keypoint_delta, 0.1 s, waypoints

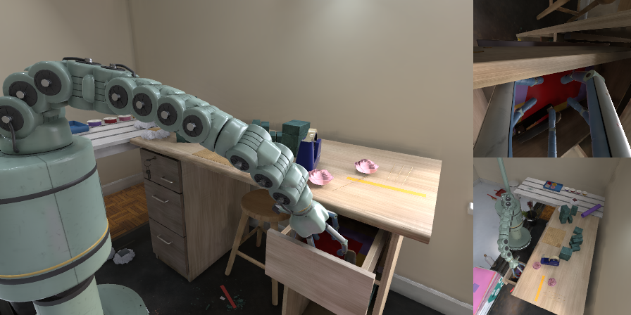R 249 489 599, 47 83 30, 88 -45 -13, 68, tips 0 -40 192, 38 -12 192, 24 32 192, -24 32 192, -40 -13 192. Camera 523, 0 34 94, 100 0 0

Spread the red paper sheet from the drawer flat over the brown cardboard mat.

R500499497489506502511496498t500494500i506498500m504505500r496505500l492498500
